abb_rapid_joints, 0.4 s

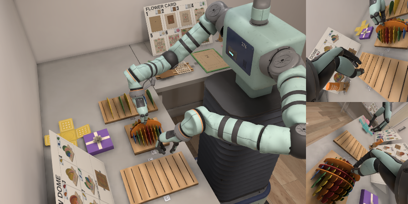R joints 51 13 -26 79 89 -101 -8, 508 8 116, 0 -2 -100, 12 99 -2, 0, tips 13 34 105, 14 44 106, 6 37 55. L joints 63 77 -66 117 79 -56 50, 486 227 170, 0 0 -100, -88 48 0, 13, tips 13 -26 104, 18 -52 105, 3 -52 105. Torso joints 282. Base. Camera 721 828 972, -22 -72 -66, -94 33 -4
T_ROB_R: MoveAbsJ [51.2,12.7,-26.4,78.8,88.9,-101.2,-8.1], vmax, fine, tool0;
T_ROB_R: g_MoveTo 0.0;
T_ROB_R: Set_thumb [13.4,34.0,104.8];
T_ROB_R: Set_index [14.2,44.1,105.6];
T_ROB_R: Set_middle [5.6,37.4,55.2];
T_ROB_L: MoveAbsJ [63.1,76.9,-65.5,116.7,78.9,-55.8,50.0], vmax, fine, tool0;
T_ROB_L: g_MoveTo 13.4;
T_ROB_L: Set_thumb [12.7,-26.1,104.2];
T_ROB_L: Set_index [18.3,-51.9,105.2];
T_ROB_L: Set_middle [3.3,-52.4,104.8];
Set_torso [281.7];
Set_base [0.0,0.0,0.0];

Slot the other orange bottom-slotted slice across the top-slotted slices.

T_ROB_R: MoveAbsJ [52.1,12.0,-28.9,77.0,86.3,-101.8,-7.0], vmax, fine, tool0;
T_ROB_R: Set_thumb [14.9,41.1,102.7];
T_ROB_R: Set_index [15.3,37.2,103.8];
T_ROB_R: Set_middle [5.6,37.5,55.3];
T_ROB_L: g_MoveTo 13.5;
T_ROB_L: Set_thumb [12.7,-26.1,104.7];
T_ROB_L: Set_index [18.3,-51.6,104.6];
T_ROB_L: Set_middle [3.3,-51.6,104.8];
Set_base [0.2,-0.1,0.0];
